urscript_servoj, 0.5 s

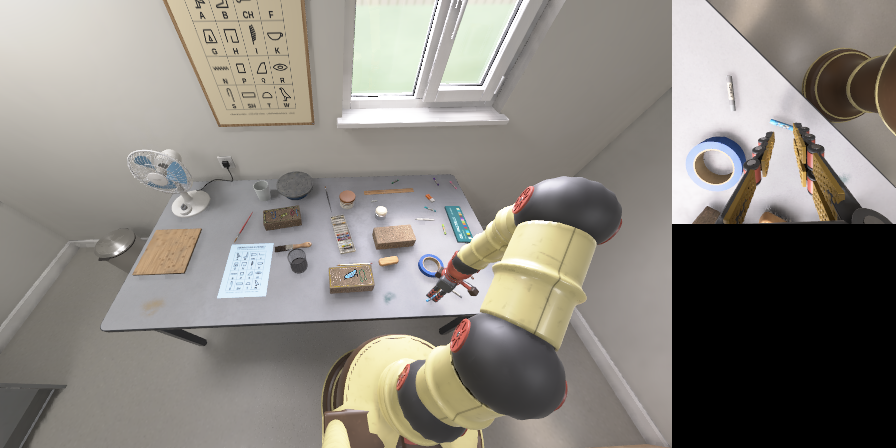R joints 37 12 46 106 1 16 -84, 362 -245 74, 0 1 -100, -71 70 1, 30. Torso joints 249. Base. Head -3 53. Camera 50 185 993, 60 -3 -80, -5 -100 0
servoj([0.6414, 0.2124, 0.8108, 1.8457, 0.0244, 0.2759, -1.4606])
rq_move(197)
set_torso([0.249])
set_base([0.000, 0.000, 0.0000])
set_head([-0.0499, 0.9211])

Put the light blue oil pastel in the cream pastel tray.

servoj([0.6550, 0.2350, 0.7951, 1.8238, 0.0316, 0.2894, -0.7834])
